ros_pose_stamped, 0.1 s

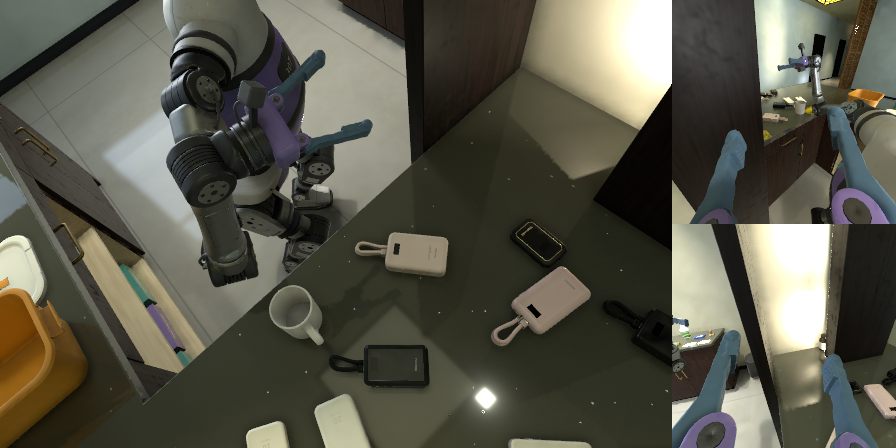R 391 -438 385, 80 59 -7, 53 -76 -37, 100. L 367 90 361, 5 -100 -7, -96 -7 29, 100. Camera 493 -851 824, -19 44 -88, 98 6 -18
right_pose: {position: {x: 0.3910, y: -0.4381, z: 0.3852}, orientation: {x: -0.726, y: -0.093, z: -0.596, w: 0.330}}
right_gripper: {position: 0.1000}
left_pose: {position: {x: 0.3674, y: 0.0901, z: 0.3610}, orientation: {x: 0.597, y: -0.422, z: 0.421, w: 0.537}}
left_gripper: {position: 0.1000}

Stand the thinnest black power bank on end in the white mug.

right_pose: {position: {x: 0.3910, y: -0.4382, z: 0.4052}, orientation: {x: -0.725, y: -0.093, z: -0.597, w: 0.330}}
left_pose: {position: {x: 0.3674, y: 0.0901, z: 0.3800}, orientation: {x: 0.597, y: -0.422, z: 0.421, w: 0.537}}
